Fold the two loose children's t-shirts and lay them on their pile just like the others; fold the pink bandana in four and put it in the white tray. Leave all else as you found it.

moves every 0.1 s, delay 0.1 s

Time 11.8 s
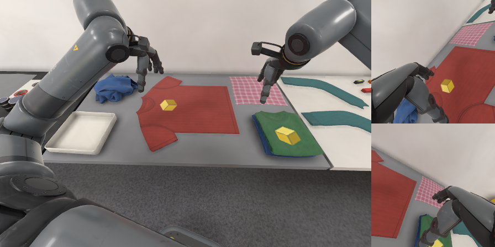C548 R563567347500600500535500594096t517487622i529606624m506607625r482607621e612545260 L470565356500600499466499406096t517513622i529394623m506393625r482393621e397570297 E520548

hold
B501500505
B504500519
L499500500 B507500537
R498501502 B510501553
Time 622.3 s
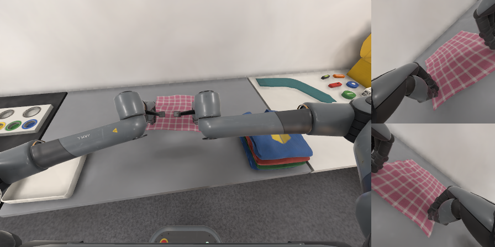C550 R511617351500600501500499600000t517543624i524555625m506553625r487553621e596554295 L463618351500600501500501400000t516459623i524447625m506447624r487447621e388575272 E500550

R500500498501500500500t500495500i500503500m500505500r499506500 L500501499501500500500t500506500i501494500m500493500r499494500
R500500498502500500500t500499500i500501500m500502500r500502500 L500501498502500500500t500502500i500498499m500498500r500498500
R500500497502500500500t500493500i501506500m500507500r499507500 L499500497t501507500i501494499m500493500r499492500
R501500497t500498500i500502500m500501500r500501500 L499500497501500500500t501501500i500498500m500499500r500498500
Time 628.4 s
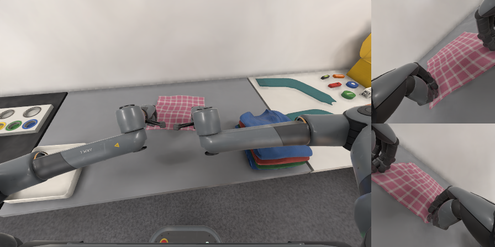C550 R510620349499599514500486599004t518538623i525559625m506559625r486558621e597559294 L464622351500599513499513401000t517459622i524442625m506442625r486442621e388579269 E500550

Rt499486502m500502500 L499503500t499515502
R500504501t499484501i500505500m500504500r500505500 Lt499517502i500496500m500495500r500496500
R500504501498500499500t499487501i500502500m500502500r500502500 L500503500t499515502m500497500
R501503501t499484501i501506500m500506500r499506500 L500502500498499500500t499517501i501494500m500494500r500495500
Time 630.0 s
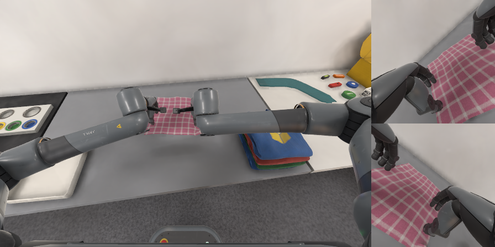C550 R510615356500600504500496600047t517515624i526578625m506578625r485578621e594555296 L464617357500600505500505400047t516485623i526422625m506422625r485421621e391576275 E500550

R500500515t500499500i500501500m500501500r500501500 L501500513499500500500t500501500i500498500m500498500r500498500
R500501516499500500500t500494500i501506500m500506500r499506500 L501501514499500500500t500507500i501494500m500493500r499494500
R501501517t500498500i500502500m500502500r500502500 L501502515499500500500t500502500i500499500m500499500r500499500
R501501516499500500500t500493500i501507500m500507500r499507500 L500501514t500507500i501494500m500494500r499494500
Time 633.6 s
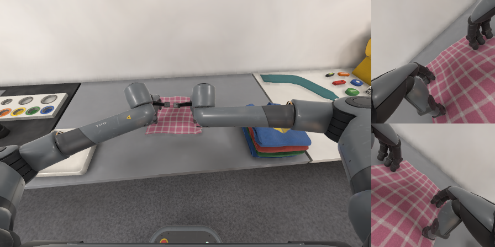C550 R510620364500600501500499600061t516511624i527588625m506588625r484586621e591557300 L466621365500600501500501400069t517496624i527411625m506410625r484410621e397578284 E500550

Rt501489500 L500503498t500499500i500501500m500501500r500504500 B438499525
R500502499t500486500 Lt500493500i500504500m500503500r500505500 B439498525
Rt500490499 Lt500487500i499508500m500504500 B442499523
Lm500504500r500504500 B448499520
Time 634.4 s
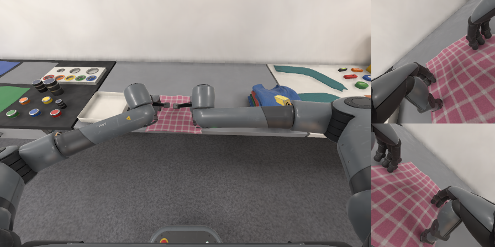C550 R510620365500600502500498600073t517500623i527589625m506590625r484590621e590557300 L466621365500600502500502400045t518481624i526421625m506418625r485421621e396579282 E500550

L501503502t499520499i501490500m500492500r499489500
Rt500501500 Lt500517499
Lt500512499
Rt500503500
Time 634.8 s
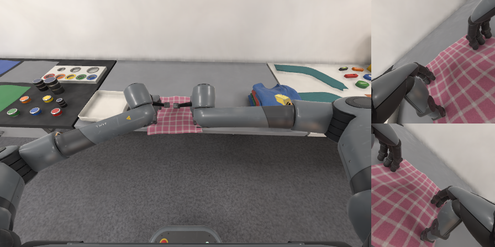C550 R510620364500600502500498600072t517501624i527589625m506590625r484590621e590557298 L466622364500600501500501400072t516501623i527411625m506412624r484410621e396579280 E500550

Rt500503500 Lt500503500m500497501
Lt500495501
Lt500492501m500498500
Rt500503500 Lt500491501
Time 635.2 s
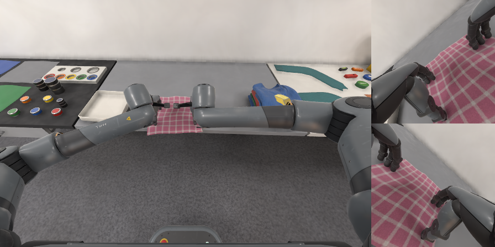C550 R510620364500600502500498600070t517503624i527589625m506590625r484590621e590557298 L466622364500600502500502400076t516503623i527411625m506410625r484410621e396579280 E500550

Lt501493500
R500500501500500500500 L500501501t501494500
Lt501494500
Rt500501500
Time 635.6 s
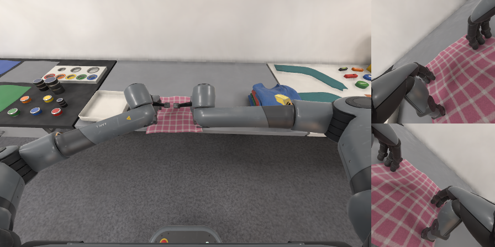C550 R510620364500600501500499600069t517504624i527589625m506590625r484590621e590557298 L466621364500600501500501400070t517497623i527411625m506409624r484410621e396579280 E500550

Rt500499500
Lm500501501
R500501500 Lm500501501
Lt500499501m500501500
Rt500499500 L500501500
hold
Lt500501500
Rt500498500i500501500m500501500 Lt500503500i500499500m500499500r500499500
R500501499 L500502499
R500501498t500496500i500503500m500502500r500502500 Lt500505500i500497500m500498500r500498500
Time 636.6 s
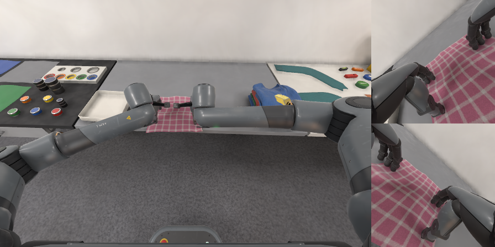C550 R510620364500600501500499600070t517503624i527590625m506590625r484590621e590557298 L466621364500600501500501400068t517495624i527410625m506410625r484410621e396579280 E500550

R501501496500501500500m500502500 L500502498500501500500t501505500m500498500r500498500
R501501495t501495500i500503500m500503500r500503500 L500502497t501507499i500497500m500497500r500497500
R501501495500501500500m500503500 L500502497501501500500
R500501495500501500500t500495500i500503500m500504500r500503500 L500502497501502500500t500506499i500497500m500497500r500497500
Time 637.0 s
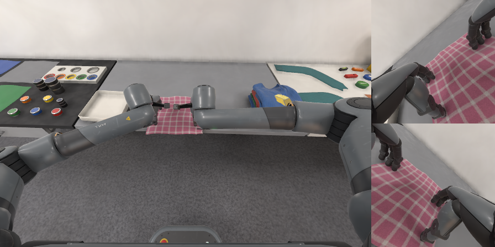C550 R510620362500600501501499600078t517499624i528593625m506593625r483593621e591557298 L466621363500600501499501400077t517500624i528407625m506407625r483407621e396579280 E500550

R500501495500502500500m500503500 L500502497m500497500
R501501496t500495500i500503500m500505500r500504500 L500502497500501500500t500505500i500497500m500496500r500497500
R501502496500501500500 L500502497500501500500m500496500
R501502496t500496499i500502500m500505500 L500502497500501500500t500504500i500498500m500496500r500497500
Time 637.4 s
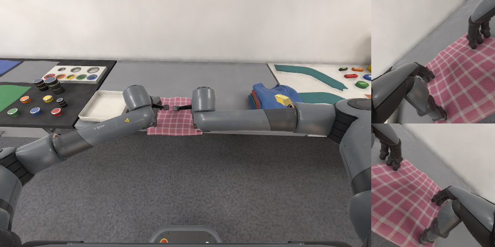C550 R510620361500600502503498600086t517495624i528596625m506597625r483596622e591558297 L466622362500600502497502400084t517505623i528404625m506404625r483404621e395579279 E500550

R501501496500501500500 L500502498500501500500m500496500
R501501497t500503501i500498500m500499500r500496500 L500502498m500498500r500499500
Rt500511502i500494501m500495500r500495500 Lt500499500m500501500r500502500
R500502500t500518503i499491501m500493500 L499502500t500492501i500503500m500503500r501506500
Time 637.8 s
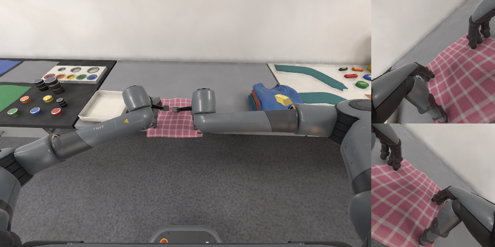C550 R511620359500600502504498600086t517495624i528596625m506599625r483595621e592558297 L466622361500600501496501400089t517507624i528403625m506401625r483402621e395579278 E500550

Lt500485502i500507501m500505500
Rt500496498i501506499m500503500r500505500 Lt500481502i499509501m500506500
Rt501490497 Lt500487501i500506500r500502500
Rt501487497 Lt501495500i500502500m500502500r500503500
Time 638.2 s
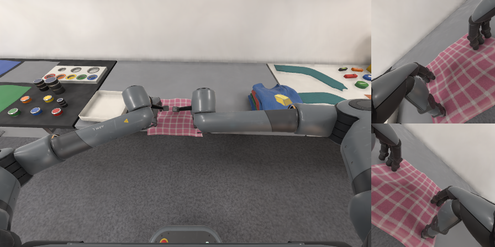C550 R511620359500600501504499600075t516503625i528593626m506595625r483595622e592558297 L466621361500600501496501400071t516496625i527410626m506406625r483408621e394579279 E500550

Rt501490497 Lt501500499i500499499r500504500
Rt500494498 Lm500501500r500504500
Lt500501500r500503500
Rt500502501 Li500501500m500503500r500503500
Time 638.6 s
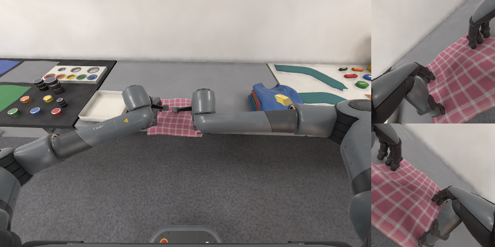C550 R511620359500600502504498600090t517491622i528598625m506598625r483598621e592558297 L466621361500600501496501400069t517495624i527410625m506408625r484412621e395578278 E500550

Rt500504502m500501500 Li500501500r500503500
Lt500501500
Rt500504501
Li500499500
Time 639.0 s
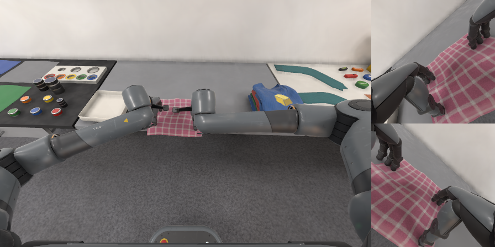C550 R511620359500600502504498600089t517493623i528598625m506598624r483598621e592558297 L466621361500600501496501400068t516496624i527411625m506410625r484415621e394578278 E500550

Rt500504501 Lt500502499
hold
Lm500499500
Rt499503500 Lm500501500r500501500
Rt500504500 Lt501500500i500501500
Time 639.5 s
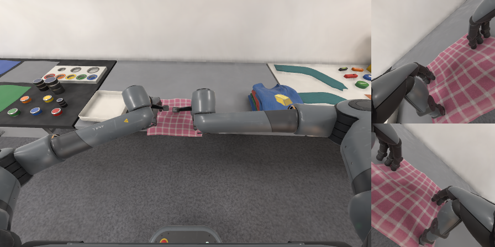C550 R511620359500600501504499600086t517495624i528598625m506598624r483598621e592558297 L466621361500600501496501400070t516497623i527410625m506410625r484415621e394579278 E500550

hold
Lr500501500
Lt500499500
R501501501t500501501 L500502500r500501500
R500497501 L500498500
R500493500i500499500m500499501r500499500 L499493499501500500500
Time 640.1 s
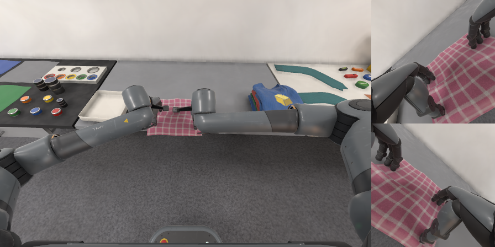C550 R511620359500600501504499600085t517497624i528598625m506598624r483598621e592558297 L466621361500600501496501400068t516496623i527411625m506411625r484417621e395578278 E500550

R500486498503500500500m500499500 L499487498503500500500t500502500i500498500m500498500r500497500
R500483494506500500500t500501499i500498500m500497500r500498500 L500484494506501500500r499494500
R500485488510500500500t500502500m500499499r500495500 L499486488509501500500t500505500i501494500m500494500r499489500
R500491483512500500500t500513501i500493501m500496500 L498490483512500500500t500503500i500497500m500497500r499493500
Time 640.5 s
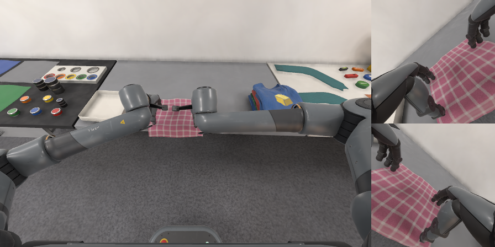C550 R511614357500600508504492600081t517499624i528596625m506597625r483596621e593556296 L466616359500600508495508400071t516498623i528410625m506409625r484413621e393577277 E500550

R500496480513500500500t500500499i500499500m500499500r500498500 L497495480513500499500m500498500r500496500
R501500480513500499500t500508500i500496500m500497500r500499500e507506494 L496500479513500499500t501499500i500499500r500501500
R502502480513500499500t500495499i500501499m500497500e504507495 L495502480513500499500t501493501i500502500m500502500r500501500
R502502480513500499500t500502500i500499500m500498500r500498500 L496502480514500499500t500497500m500503500r500502500
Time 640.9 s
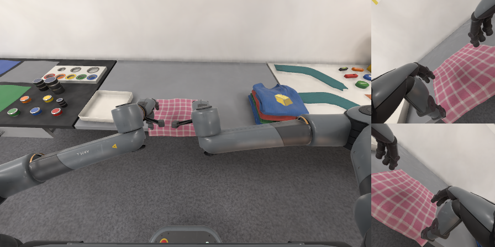C550 R511613351501597525504475597073t517504624i528593625m506594625r483593621e597559293 L465614353501597524495524403077t516500623i528407625m506406625r483407621e387579267 E500550

R501503482513500500500t500513500i500493501m500494500 L497503482514500500500t500493500i500503500m500502500
R500505483513500500500t500499500i500500499m500499500r500497500 L498505483513500500500t500485500i499508501m500505500r500503500e494506477
R499509484513500499500t500506500i500495500m500497500 L498509484513500499500t500501500i500499500m500501500e496506478
R499512485513500499500t500494499i500502499 L499513485513500499500t500495500i500504500m500504500r500503500
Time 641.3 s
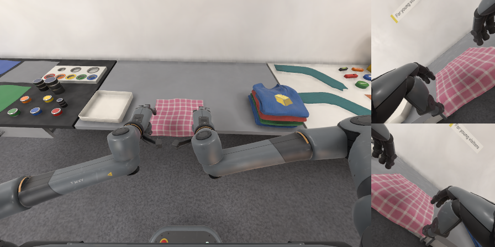C550 R511614342502589546504454589064t517509624i527589625m506590624r484590621e598564291 L463615345502589546496546411060t517488624i527412626m506411625r484410621e383582256 E500550

R499516488514500499500i500499500m500499500r500498500 L500517488513500500500t500507499i500500499m500501500
R499518491513500500500m500499500 L500518492513500500500
R500518495511499500500i500499500 L500518496511500499500t500505500
R500516498509499499500e492510501 L500517498509500499500t500502500
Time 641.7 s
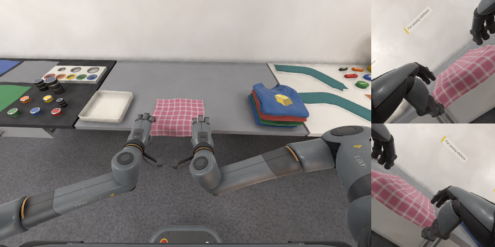C550 R511621338503578562504437578067t517505623i527589625m506589625r484588621e595572290 L463622340502578562496562422064t517493623i527413625m506412625r484412621e384587247 E500550

R500513500507500500500 L500514500507500500500
R499510500505500500500 L500510500505501500500
L500505500
hold
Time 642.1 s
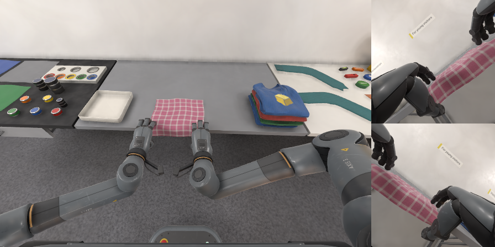C550 R511625338503571570503430571067t517505623i527588625m506588625r484588621e592576290 L463627340503572570496570428065t517495624i527412625m506412625r484412621e386591244 E500550

hold
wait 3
R501501501
hold
hold
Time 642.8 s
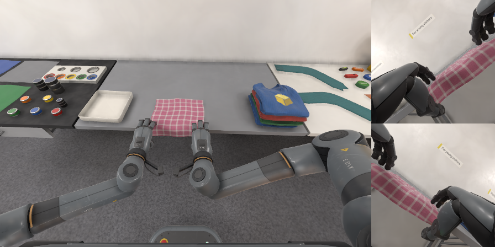C550 R511626339503572570503430572067t517505623i527588625m506588625r484588621e592576290 L463627340503572569496570428065t517495623i527412625m506412625r484412621e386591244 E500550

L500501500
R500500500502500500500 L500502500502500500500i500499500m500499500r500499500
R500501499504500500500t500499500i500501500m500501500r500501500 L500503499504500500500t500502500i500498500m500498500r500498500
R500503499506500500500 L500504500506499499500
R500504500508500500500t500498500i500502500m500502500r500503500 L500504500508499499500t500502500i500498500m500498500r500498500
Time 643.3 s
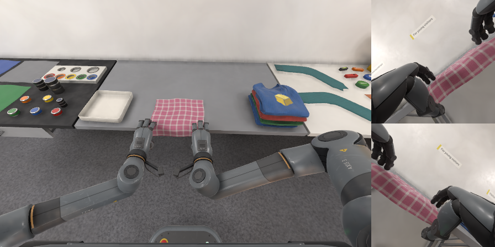C550 R511626338503570572503428570067t517505623i527588625m506589625r484588621e592577290 L463627340503570572496572430066t517495623i527412625m506411625r484411621e386591243 E500550

R500504500510500500500i500502500 L500506501510500500500t500502500i500498500m500498500r500498500
R499504499511500499500t500498500i500502500m500502500 L500506501511500500500t500502500i500498500m500498500r500498500
R499504500512500499500t500498500i500502500m500502500r500502500 L501505502512500499500t500503500i500497500m500497500r500497500
R500503502512500500500 L501504504512500499500
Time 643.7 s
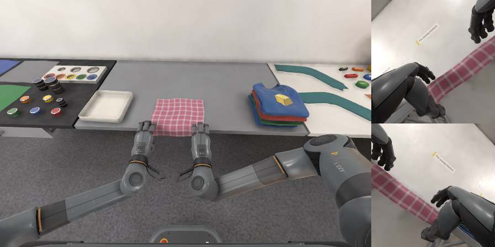C550 R511627339504559581502419559071t517503623i528590625m506590625r483591621e589580290 L463629341503559581497581441071t517497624i528409625m506409625r483409621e388595243 E500550

R501502506511500500500e495512494 L501503507511500500500t500502500m500498500
R500501509510500500500e497514492 L500502511510500500500t500502500i500499500r500499500
R501502512509500500500e495509496 L500500514509500499500i500499500m500499500
R501500514508500500500e494504501 L501500516507500499500
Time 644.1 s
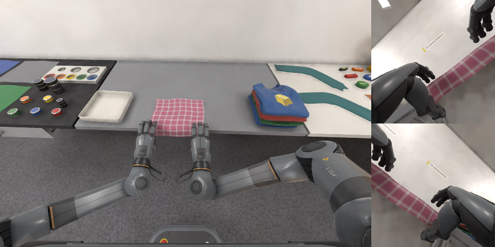C550 R511628341504544590502410544073t516502623i528592625m506592625r483592621e586586288 L464630344503544590498590456076t516500624i528407625m506407625r483407621e392598246 E500550

R500497515 L501498516504500500500
R500496514t500501500i500498500m500498500r500498500 L500496513t500499500r500501500
R501494509t500505500m500499500 L500494508t501494501i500503501m500502500
R501494502t500502500m500498500r500499500 L500494502t500498500i500502500
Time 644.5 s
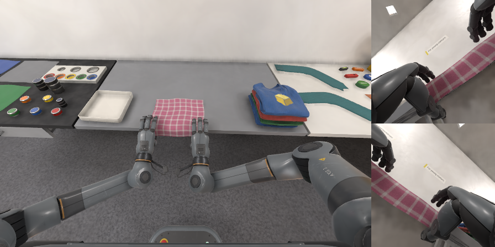C550 R512627347504537593502407537073t516502623i528592625m506592625r483592621e585586288 L464629350504537593499593463078t516501624i528406625m506406625r483406621e395599251 E500550

R500495499t500505500i500498500r500495500 L500494499t500494500i500503500r500505500
R500496499t500499500i500499500r500498500 L500495499t501485500i499508500m500504500r500505500
Rt500499500m500499500 Lt500498500i500501500m500501500r500502500
R500499500 Lt500505500i500498500r500498500
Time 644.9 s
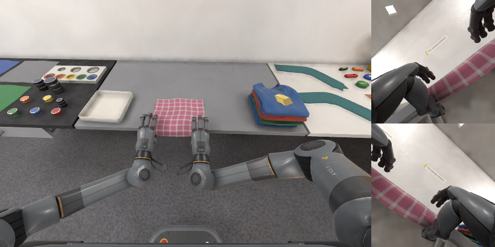C550 R512624348504538593502407538067t517506623i527589625m506590625r484588621e586585289 L464627352504538593498593463067t517493624i527411625m506409625r484411621e394598251 E500550

hold
hold
hold
hold
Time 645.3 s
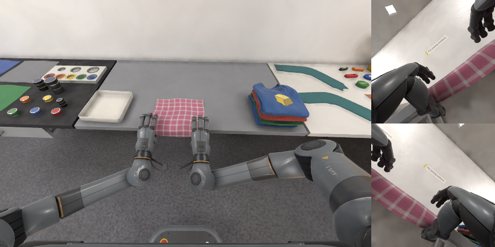C550 R512624348504538593502407538068t516505623i527589625m506589625r484589621e586585289 L464626351504538593499593462072t517498624i528409625m506409625r483409621e394598251 E500550

R500500498t500501500i500499500m500499500 L500500499t500499500m500501500r500503500
R500501497i500498500m500498500r500499500 L500501497t500493500i500503500m500502500r500505500
R500501495t500505500r500495500 L499501496t500499500i500500499m500501500r500503500
R499501494501500499500t500502500i500498500m500498500r500499500 L499501495t500490500i500506500m500504500r500504500
R499501493t500506500i500497500m500498500r500495500 L500500494t500500499i500501500m500502500r500500499
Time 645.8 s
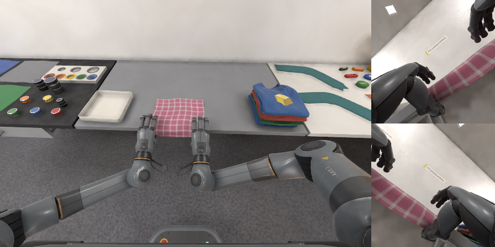C550 R512624347504538593502407538066t517505623i527588625m506588625r484588621e586585288 L464627351504538593498593462067t517494624i527410625m506410625r484412621e394598250 E500550

R500501492t501513500i499492500m500495500r500495500 L500500493t500496500i500504501m500502500r500503500
R500500492t500501500i500499500m500499500r500497500e504505493 L500499492501501500500t501485499i499510500m500506500r500505500e497496499
R500498492t501509500i500494500m500496500r500495500e505507491 L500499492t500498500i500504500m500505500r500503500e496496499
R500497492t500497500i500499500m500498500r500499500e505506492 L500497492500500500500i500502500r500502500e496497497
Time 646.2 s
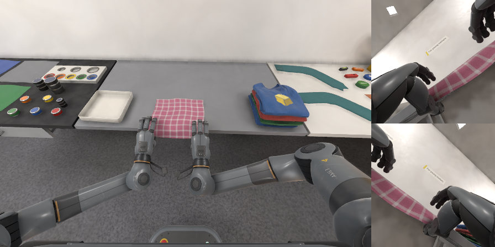C550 R512625344504537593501407537052t517515624i527582625m506584625r484582621e586587287 L464627347504537593498593463057t517488624i527416625m506414625r484416621e393598249 E500550

R500497493t500504500i500497500r500496500e505504493 L500497492t500498500i500502500m500503500r500506500
R500497494t501515497i499491499m500495499r500496500 L499496493t500499500i500502500r500502500
R499496495t500502500i500496500m500495500 L499496493t500496500i500503500r500505500
R500497496m500495500 L500496495t501485498i499509499m500506499r500505500
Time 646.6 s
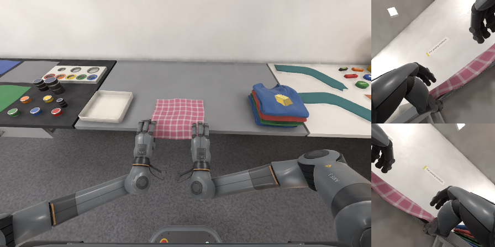C550 R511624341504537593501407537045t517519623i526578625m506582624r485578621e588589284 L464626344504537593498593463048t517484624i527420625m506419625r485421621e391597247 E500550

R500497497t499499500i500499500m500500501r500496499e504503495 L500497496t500498500i500504500m500505500r500503500
R500498498t500508499i500495500m500499500r500496499 L500497498t500495499i500504499r500505500
R500498498t499500500i500499500r500498500 L500498498t499506501i500498500r500499500
Rt500496501m500497500r500501500 Lr500499500
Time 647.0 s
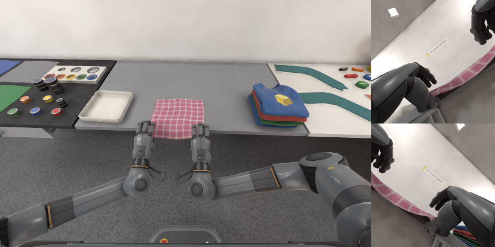C550 R511623339504537593501407537037t517522623i526574625m506578625r485574621e589590283 L463624342504537593498593463037t517478623i526425625m506424625r485425621e390596246 E500550

Rr500502500
Lt500502500
Rt500499500
hold
Rt500503500i500499500m500499500r500496500 Lt500499500r500504500
R500499499t501510498i500495499m500497499r501494500 L500499499t501492499i500504500m500502500r501506500
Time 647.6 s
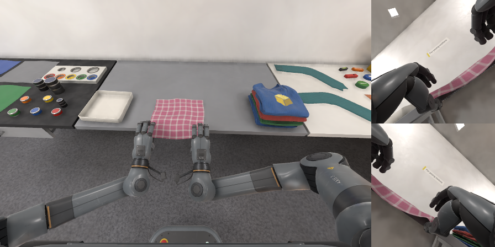C550 R511622339504537593501407537040t517518624i526575625m506575625r485575621e589590283 L463624342504537593498593463041t517482624i526424625m506424625r485424621e390596246 E500550

R500499498499499500500t500505500i500496500m500495500r500497500 L501498498t500498500i500501500r500502500
R500499498t500505499i500497500m500498500r500496500 L501498497t500496500i500505500m500505500r500503500
R500499498t501512497i499493499m500496499r500497500 Lt500497500i500505500m500505500r500504500
R500499498500500501500t500501500i500497500m500497500 L500499498t500496500m500505500
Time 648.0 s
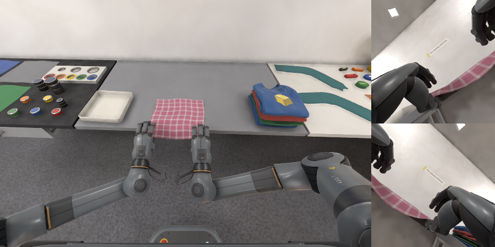C550 R511622338504538593501407538030t517525623i526571624m506571625r485570621e590589282 L464623341504537593498593463035t517478623i526426625m506426625r485428621e390596246 E500550

R500500498t500500501i500496500m500495500r500495500 L499499498t500496500i500505500m500505500r500505500
R500499498t499498502i500498501 L499499498t500497500i500505500m500505500r500504500
R500499498i500497500m500496500r500495500 L500499498t500496500i500505500m500505500r500505500
R500500498t500503500i500496500m500495500r500496500e501504496 L500500498t500496500i500505500m500505500r500505500
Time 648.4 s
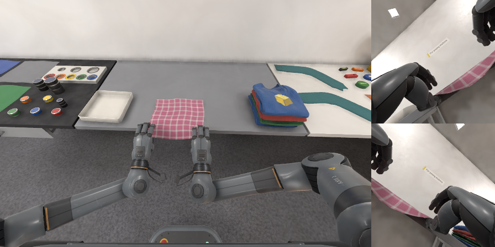C550 R511622338503538593502407538022t517528623i525566624m506567624r486565621e590590282 L463623340504537593498593463024t517474624i525433625m506433625r486434621e390596245 E500550

Rt500504500i500495500r500495500e502505495 L500500498t500496500i500505500m500505500r500505500
R500501498t500504500m500495500r500496500 Lt500496500i500505500m500505500r500505500
Rt500504500i500495500m500495500r500495500 L500500499t500496500i500505500m500505500r500505500
R500501499t500504500i500495500m500495500r500495500 L500500499t500496500i500505500m500506500r500505500
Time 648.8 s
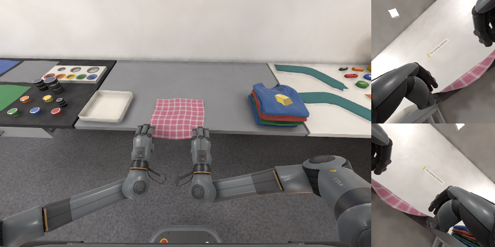C550 R511621337503538593502407538013t517532624i525561625m506562624r486560621e590591281 L463623340504537593498593463014t517469624i525439625m506439625r486440621e389595245 E500550

Rt500504500i500495500m500495500r500495500 L500501499t500496500i499505500m500506500r500505500
Rt500504500i500495500m500495500r500495500 L500500499t500496500i499506500m500506500r500506500
Rt500504500i499495500m500495500r500495500 Lt500496500i499506500m500506500r501506500
Rt500504500i499494500m500495500r500495500 Lt500495500i499506499m500506499r501506500
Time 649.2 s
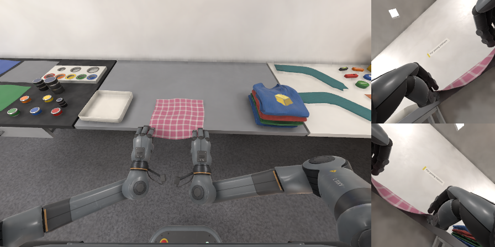C550 R511622337503538593502407538003t517536624i524555625m506556625r487554621e590591281 L463623339504537593498593463003t517465624i524445625m506446625r487446621e389595245 E500550

Rt500505500i499494499m500495500r500495500 Lt500495500i499506499m500505500
Rt500506500m500495500 Lt500495500
hold
Rt502517494i499489496m500495497 Lt501484494i499510496m500505497
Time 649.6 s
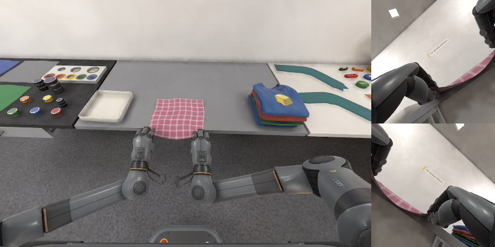C550 R511622337503538593502407538000t516537625i524552625m506551625r487548621e590591281 L463623339504537593498593463000t517463625i524448625m506451626r487452621e389595245 E500550

Rt504531486i498481491m500490494 Lt503470487i499518492m500510494
Rt506540479i498475488m500487493 Lt505461480i498523489m500512493
Lt506463480m500512493
Rt507537480m500487493
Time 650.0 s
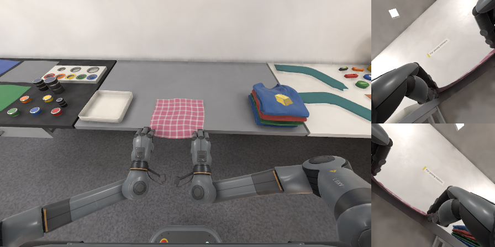C550 R511622337503538593502407538000t515540624i524550625m506551625r487548621e590591281 L463623339504537593498593463000t516461624i524450625m506451625r487452621e389595245 E500550

hold
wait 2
R501497500499500500500 L500497500499500500500
R501493501498501500500 L500493501497500500500
R501489503496501500500 L500490502496500500500
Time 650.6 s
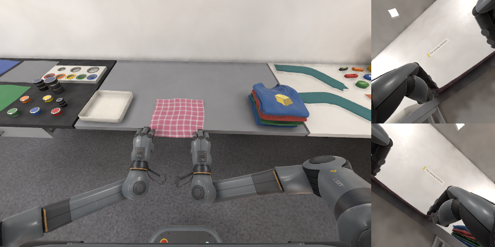C550 R511621337503538592502408538000t514541624i524548624m506551625r487548621e591591281 L464622339504538593498593462000t516459624i524451624m506451625r487452621e389595244 E500550

R501487504495500500500 L500487503495500500500
R500484506493500500500 L499483505493500501500
R501482508491501500500 L500481506491500501500
R501482509489501500500 L500481507489500500500
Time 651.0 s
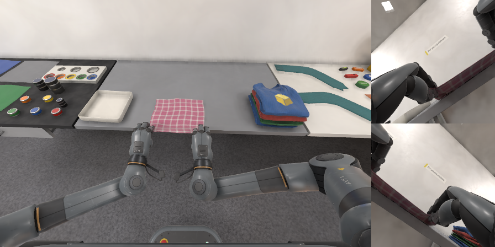C550 R512616338504545589502411545000t514541624i524548624m506551625r487548621e593588281 L463617341504545589498589455000t516459623i524451624m506451625r487452621e387592244 E500550

R501482510488500500500e508485504 L500481509488500500500t506465481
R501483510487500501500e507484505 L500482511488500501500
R501484511487500501500 L501484512487500501500
R501485512487500500500 L501485513487500501500
